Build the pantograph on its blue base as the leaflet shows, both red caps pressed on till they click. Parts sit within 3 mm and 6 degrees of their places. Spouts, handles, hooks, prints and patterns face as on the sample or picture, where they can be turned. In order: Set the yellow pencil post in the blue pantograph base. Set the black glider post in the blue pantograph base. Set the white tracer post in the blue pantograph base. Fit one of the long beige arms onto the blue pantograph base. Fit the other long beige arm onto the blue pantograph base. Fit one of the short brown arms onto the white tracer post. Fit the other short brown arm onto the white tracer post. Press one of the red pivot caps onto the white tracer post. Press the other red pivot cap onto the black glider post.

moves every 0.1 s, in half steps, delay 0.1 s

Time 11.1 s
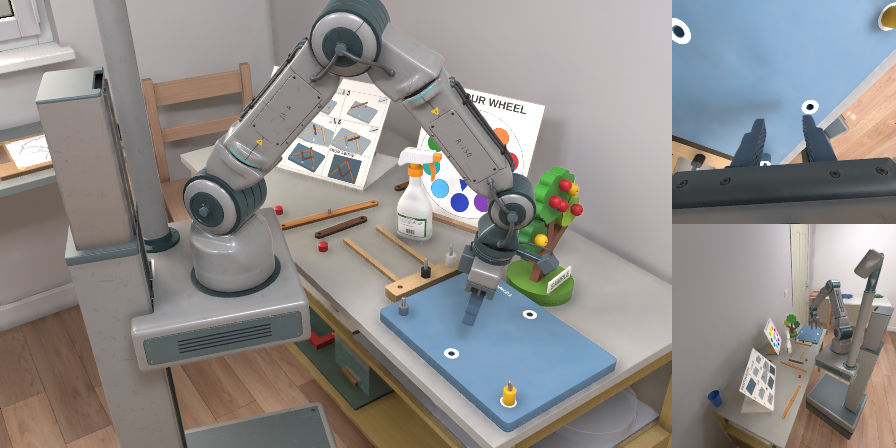C531 R554694490478597508464500407040e507572492

R472500604509526519500
R472502604510526517500
R473502605511526518500
R474504603512526516500
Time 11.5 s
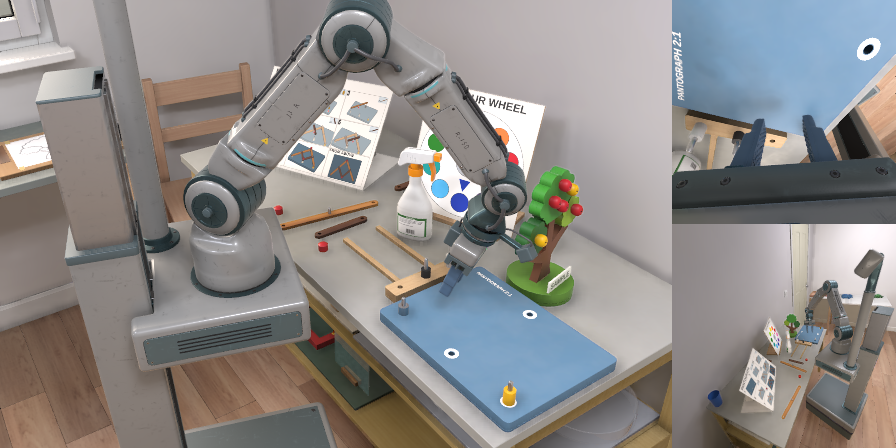C531 R548695511468593519447499415040e509573497

R475506599513526514500
R477506591511524512500
R482504576508520509500
R484504560505514506500
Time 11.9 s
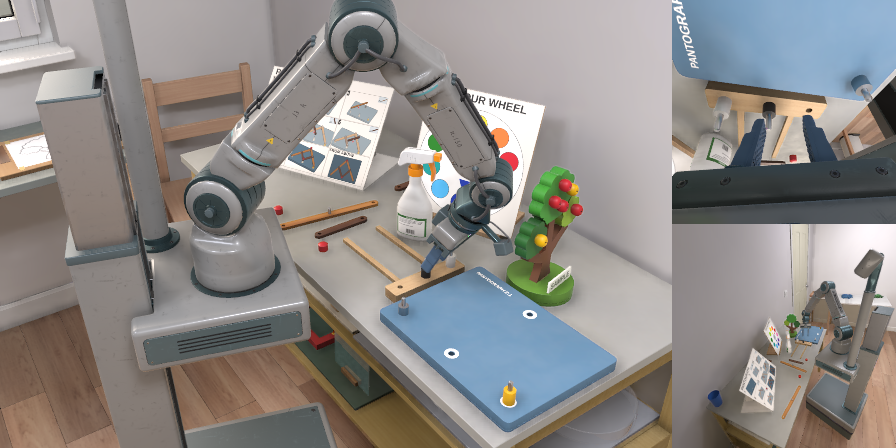C531 R543696531464588531433499425040e512574501

R490504541503510503500
R495504524502506501500
R497504510
hold
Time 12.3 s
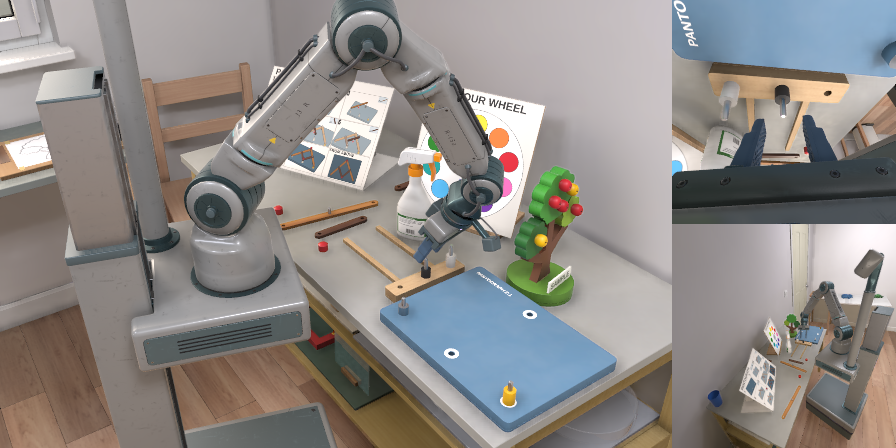C531 R541697538465587535429499430040e512574504

R500500500
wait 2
R501516498
R501534498
R501546498
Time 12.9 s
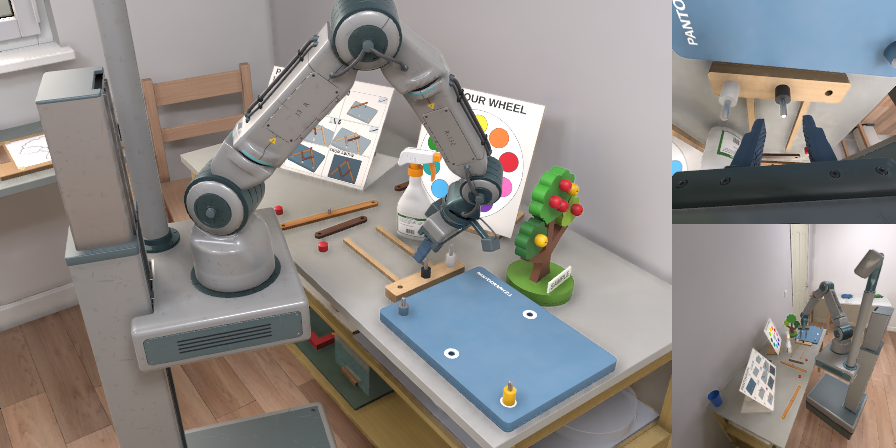C531 R541698538465587535429500430040e513574504

R500546500
R500538500e524526488
R500526500
R500512500
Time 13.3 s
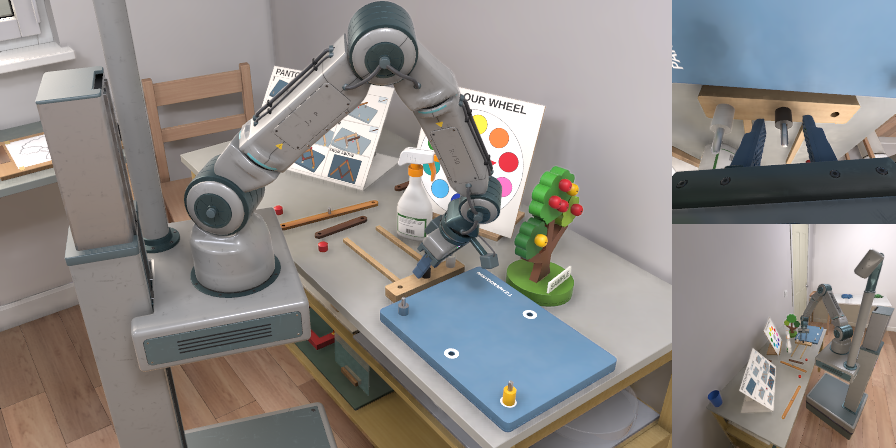C531 R541707538465587535429499430040e519580502

R500504500
hold
R500500500500500500460
hold
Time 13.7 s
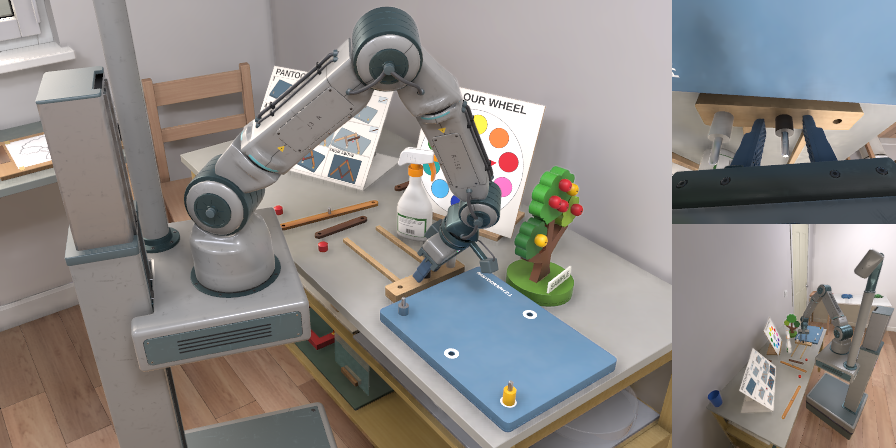C531 R541708538465587535429500430040e520581502

hold
hold
R500496500
R500486500
R501474498500502500500
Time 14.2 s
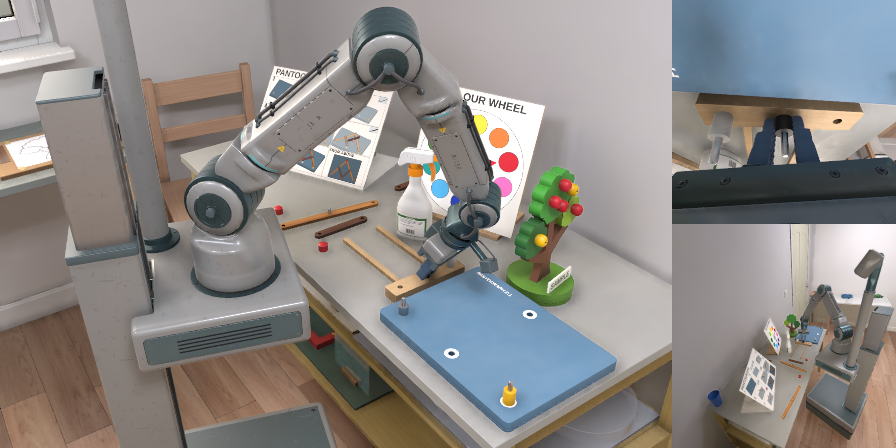C531 R541708538465587535429499430018e520581502

R504468495500506500500
R507468490500512500500
R514470473500522500500
R522472452502530501500
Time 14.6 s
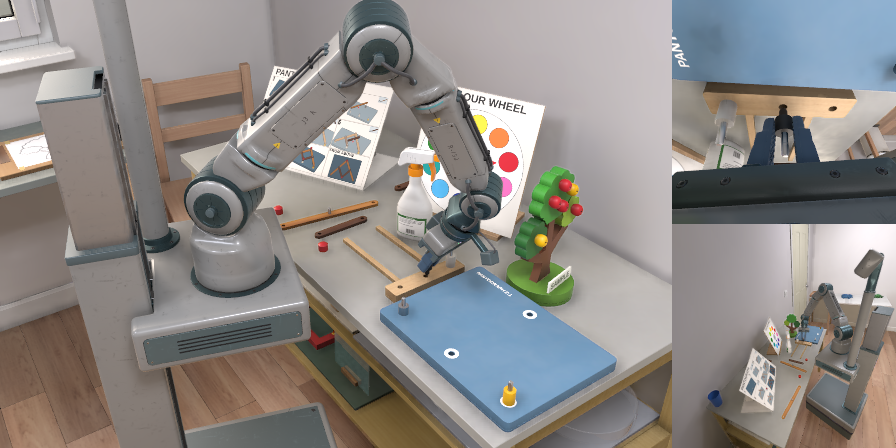C531 R542702537466587537426499433018e516577501

R537474432502534501500
R549478418500534500500
R561484414500534500500
R570490416500532500500
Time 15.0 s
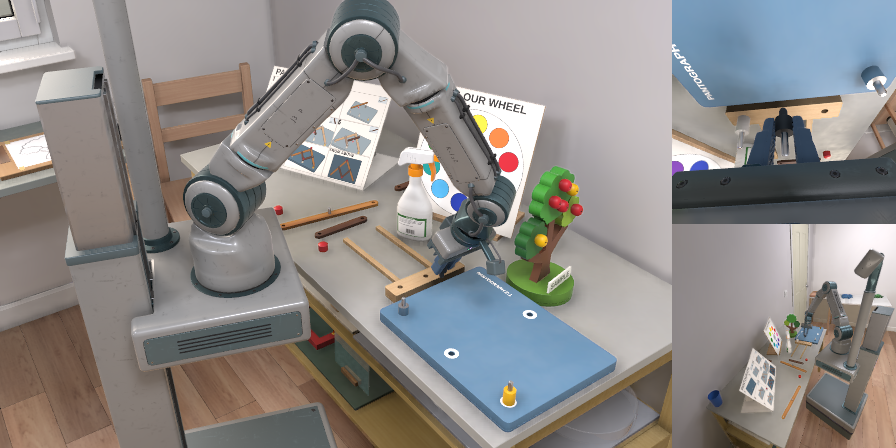C531 R549697525475587544413500451018e511575495

R583498424500528500500
R591506433500522500500
R597514447500516500500
R597520460498510499500
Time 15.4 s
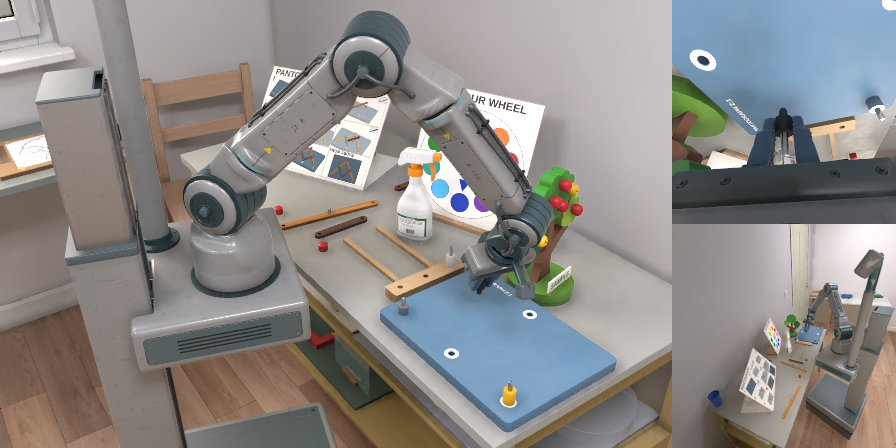C531 R565696509484586548405499469018e515580489

R586522477498506499500
R568518487
R546514491501502498500
R531510494501502498500
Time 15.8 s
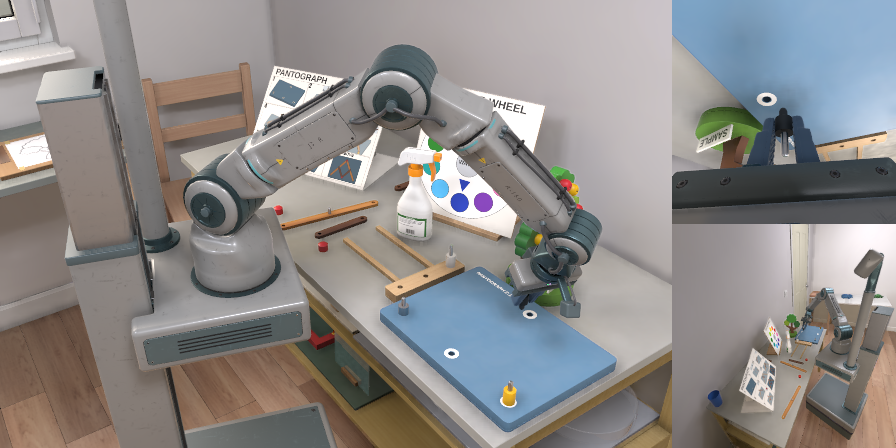C531 R582700503486587548403499474018e524592487

R515506498
hold
hold
hold
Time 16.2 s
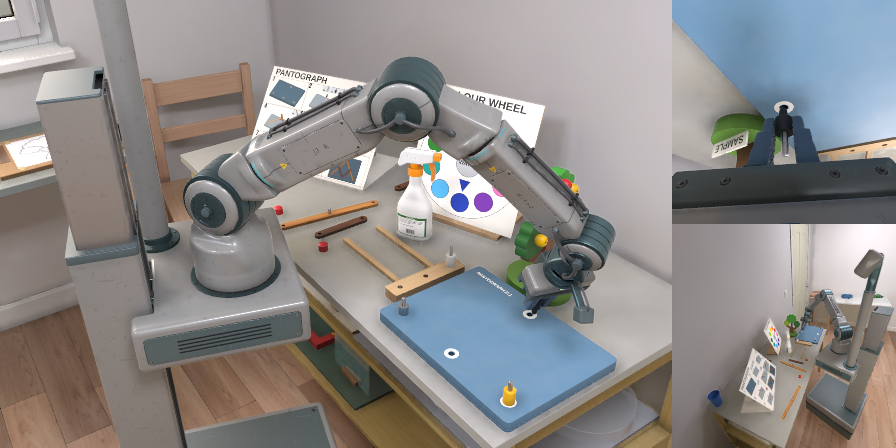C531 R586702502487587548403499475018e527595487

R499500502
R498502508
R497504512
R497504512
R497504510
